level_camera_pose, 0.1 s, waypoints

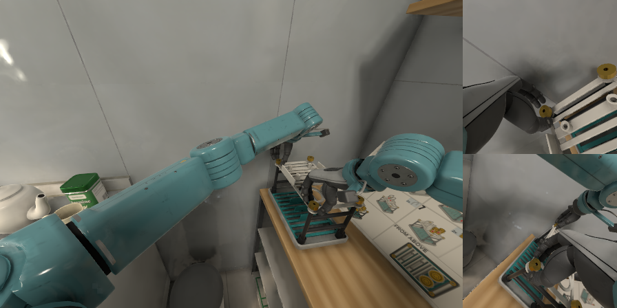R 225 320 297, 1 100 0, -23 0 97, 32, tips 15 23 125, 24 70 126, 7 70 126. L 190 320 526, 0 100 0, 28 0 -96, 32, tips 16 -23 124, 24 -70 125, 6 -70 125. Base. Head 34 29. Camera 508, 0 49 87, 100 0 0
R556580324501600500477500597032t500500500i500500500m500500500 L547580381500600500528500404032t500500500i500500500m500500500 B500500500 E500500

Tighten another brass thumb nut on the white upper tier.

R556580324501600500478500598018t500507500i500492500m500494500 L548580381500600500527500404021t499494500i500504500m500505500 E498501
